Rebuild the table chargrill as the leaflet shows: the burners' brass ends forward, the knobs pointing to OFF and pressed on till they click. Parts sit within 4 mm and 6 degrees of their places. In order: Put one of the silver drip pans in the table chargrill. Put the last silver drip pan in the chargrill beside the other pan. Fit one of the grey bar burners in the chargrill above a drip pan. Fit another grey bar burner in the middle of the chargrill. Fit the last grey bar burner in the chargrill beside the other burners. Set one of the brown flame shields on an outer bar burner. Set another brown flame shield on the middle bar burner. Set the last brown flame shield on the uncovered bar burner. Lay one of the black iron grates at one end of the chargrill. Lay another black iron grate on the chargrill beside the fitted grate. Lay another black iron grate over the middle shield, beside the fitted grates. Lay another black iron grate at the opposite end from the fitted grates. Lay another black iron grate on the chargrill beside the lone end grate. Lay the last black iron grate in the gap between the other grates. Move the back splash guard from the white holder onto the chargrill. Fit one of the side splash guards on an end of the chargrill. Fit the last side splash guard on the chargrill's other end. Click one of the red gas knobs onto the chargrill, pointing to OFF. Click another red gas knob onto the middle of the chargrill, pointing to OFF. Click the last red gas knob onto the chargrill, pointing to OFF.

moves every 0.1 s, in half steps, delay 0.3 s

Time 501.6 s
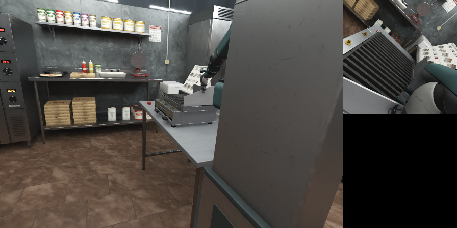C516 R553545543503600509477492597000t515541624i516552626m507545563e575456433

R498514500501494494500
R498518502501494494500
R500518500
Rt505523490
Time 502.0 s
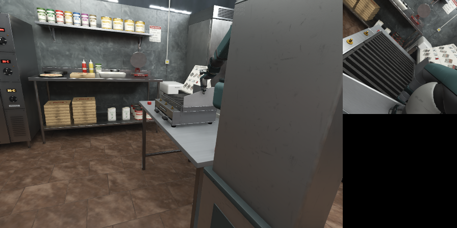C516 R553547543504599510475491596000t515541624i516553626m507545563e575457433

hold
hold
R500504498
R500492498
R500478498
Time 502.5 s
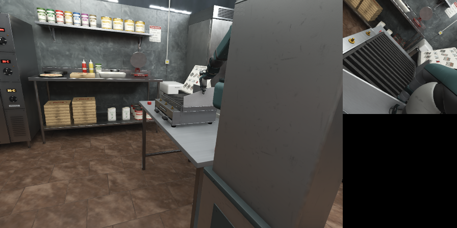C516 R553547543506599512472490596000t515543623i516554626m507545563e575458433

R500464498
R500458496t505522490i504476490
R500464496
R500478498
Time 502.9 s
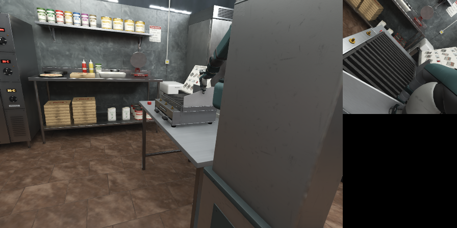C516 R553546543506599510472492596000t515542624i516554626m507545563e575456433

R500490500
hold
hold
R504508496498504504500
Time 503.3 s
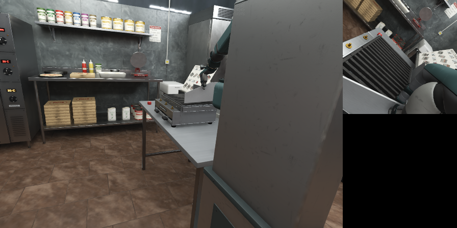C516 R553539543506599511472491596000t516541624i518553626m507545563e575452431

R507518495495510508500
R507522495497510508500
R504516498500506504500
R502512500500502502500
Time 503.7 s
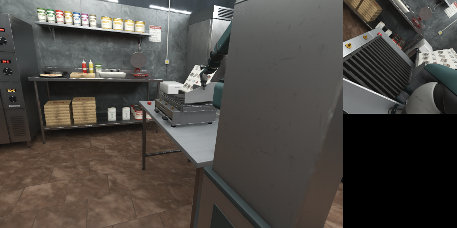C516 R553540543506599510473492596000t516541624i518553626m507545563e575453432

R500510504
R497506508
R495500510
R495500508
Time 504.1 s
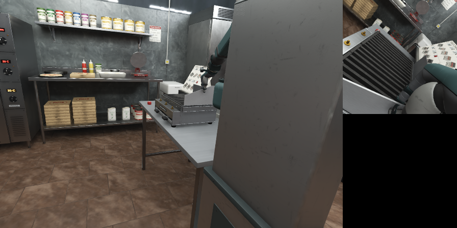C516 R554544542502600508478493597000t516541624i518553626m507545563e576455432

R500506504
R504506502
R506504501
R504506496
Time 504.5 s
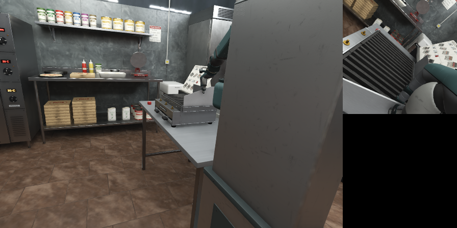C516 R553546544502600508478493597000t516541624i518552626m507545563e575458434

R503508494
R503504494
Rt506523489i503478490
R500496498
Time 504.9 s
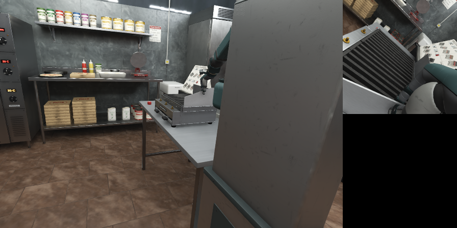C516 R554548544502600508479493597000t516541624i518552626m507545563e576460434

hold
hold
hold
R500506498
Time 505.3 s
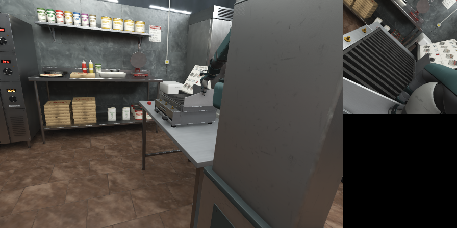C516 R554549544502600508479493597000t515541624i517553626m507545563e576459434

R498514496
R498518496
R500516496
R500514496
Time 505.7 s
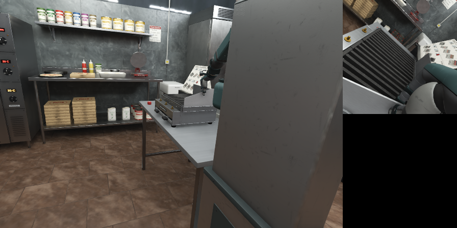C516 R554550544502600508478493597000t515541624i516553626m507545563e576460434

R500510498
hold
R502504498
hold
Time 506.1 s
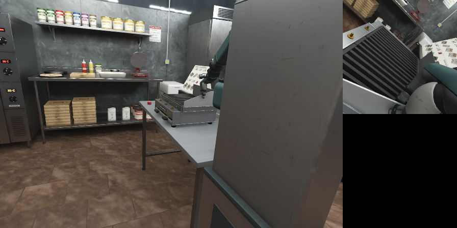C516 R553554543502600508478493597000t515541624i516553626m507545563e575462435

hold
Rt503512496i502488496
Rt500499500i500499500
Rt500498500i500502500
Rt500496500i499504500
Rt500493500i498513501m500499503
Rt501492500i498514500m500499507
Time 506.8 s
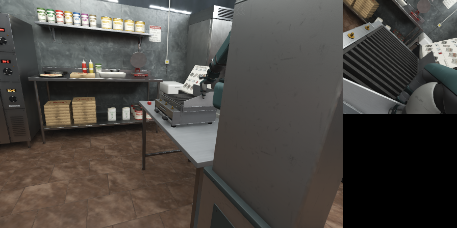C516 R553554543502600508478492597000t515541624i516553626m507545563e575462435

Rt501496500m500498507
R500500500t500499500i500502498m500500506
Ri501497498m499500505
Ri501496499m500500502
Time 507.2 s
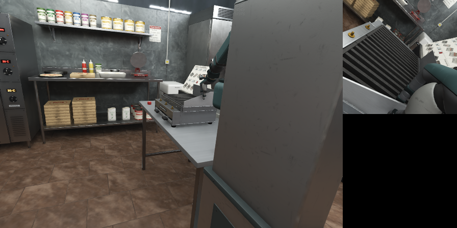C516 R554555543502600508478493597004t515534624i515561628m507544566e575462435

Ri500497500m500500502
hold
hold
hold
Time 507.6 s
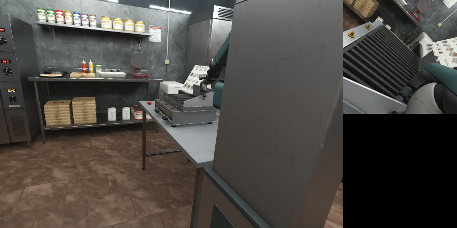C516 R554555543502600508478493597005t515532624i516562625m506543573e575463435

R500478498
R500456498
R500438500
R504430498
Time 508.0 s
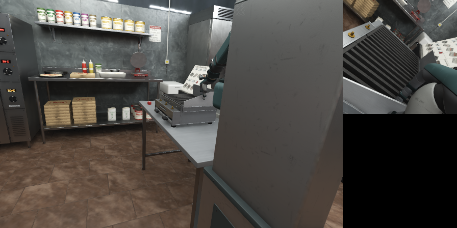C516 R554555543502600508478493597005t515532624i515561626m507543574e575463435

R525436497500500496500
R551452495503498494500
R575476492503498490500
R590498490505498487500
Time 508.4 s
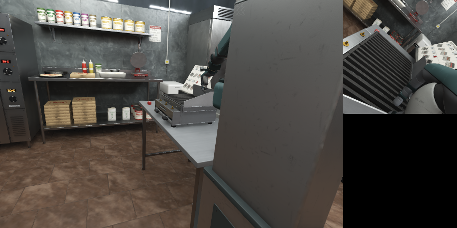C516 R554541543503600508478492597005t515532624i515561626m507543574e576455433

R594516484505498487500
R593526478505498487500
R578534470503498488500
R558538466501498490500
